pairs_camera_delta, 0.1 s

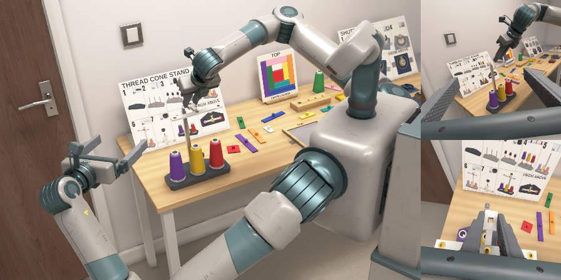R -69 -129 1569, -23 36 90, 90 -27 34, 25. L -238 7 1208, 32 -43 84, 94 9 -32, 128. Base. Camera 1019, -6 -85 -52

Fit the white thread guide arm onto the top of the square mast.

R: position x=-21 y=-11 z=+25 rotation rx=+0.0 ry=-0.1 rz=+0.1 grip=-25 | L: position x=+0 y=+0 z=+1 | base forward=+0 left=+0 turn_left=+0.0
